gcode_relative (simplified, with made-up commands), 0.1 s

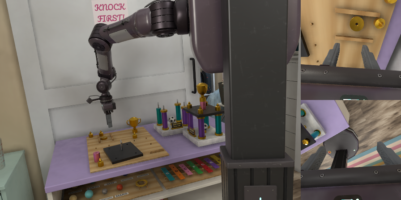R 407 -176 335, 0 0 -100, 0 -100 0, 110. L 446 585 91, 0 -1 -100, 91 42 -1, 46. Base. Camera -740 181 459, 97 14 -21, 12 -99 -9

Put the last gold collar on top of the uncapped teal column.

T2 G91 G1 X-2.1 Y14.3 Z-9.9
